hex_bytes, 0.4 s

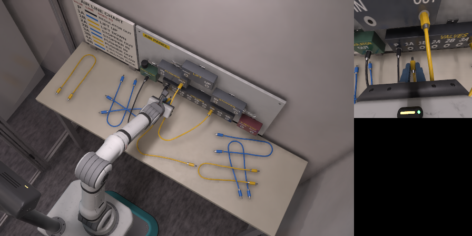R 18 1546 727, 34 71 62, 87 1 -49, 13. Base. Camera 2536, 4 92 39, 100 -4 0

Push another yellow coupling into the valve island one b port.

85895792E7DB7F4829FEE800800800
